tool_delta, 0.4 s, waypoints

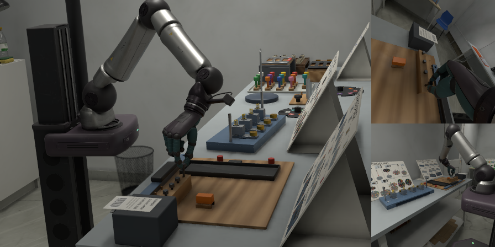R -37 480 1436, -5 100 -5, -74 -7 -67, 1, tips 15 35 124, 17 58 126, 7 44 67, -10 40 59, -21 40 54. Base. Camera 568, -2 25 97, 100 6 0

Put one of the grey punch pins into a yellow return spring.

R494490421500500497499t501513495i501486495m500501496r499502498l500502497 B500500500
